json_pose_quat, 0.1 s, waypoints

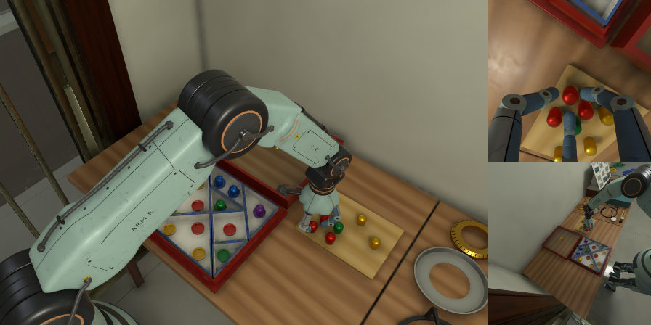R 536 -139 47, 0 0 -100, 100 2 0, 36, tips 0 -25 147, 22 13 147, -23 14 147. Base. Camera -8 -378 920, 50 44 -75, 65 -76 -1
{"arm": {"position": [0.536, -0.139, 0.047], "rotation": [0.002, -0.702, -0.713, 0.001], "gripper": 0.036, "thumb": [0.000, -0.025, 0.147], "index": [0.022, 0.013, 0.147], "middle": [-0.023, 0.014, 0.147]}, "base": [0.000, 0.000, 0.000]}

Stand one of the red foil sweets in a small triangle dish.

{"arm": {"position": [0.536, -0.139, 0.033], "rotation": [0.001, -0.705, -0.709, 0.001], "gripper": 0.023, "thumb": [0.000, -0.018, 0.147], "index": [0.016, 0.009, 0.147], "middle": [-0.018, 0.010, 0.147]}}
